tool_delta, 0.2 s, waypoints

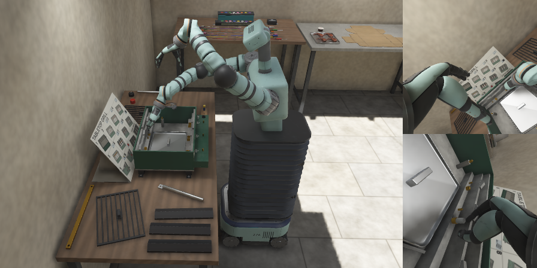R -268 1055 1496, -40 91 9, -27 -3 -96, 11, tips 13 22 104, 13 55 104, 5 37 62. L -141 666 1437, 0 100 0, 100 0 -1, 81, tips 13 10 103, 18 -89 104, 3 -90 105. Base. Camera 1176, 1 59 81, 100 -1 0

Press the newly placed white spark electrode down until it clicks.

R503498514502501499501t500500500i500502501m500500500 L500498501500500500500 B500500500
